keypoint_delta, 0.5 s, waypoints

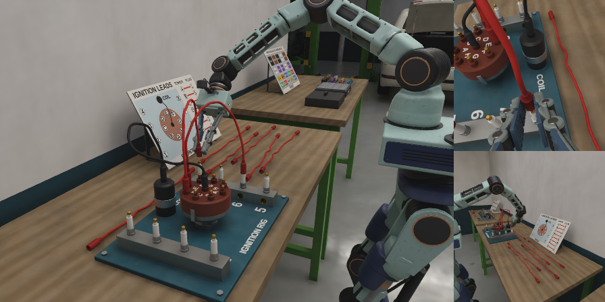R -76 363 987, -25 71 -66, -94 0 35, 15. Base. Camera 1328, 0 36 93, 100 0 0

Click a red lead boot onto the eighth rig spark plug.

R500509500487501506514501496 B500500500
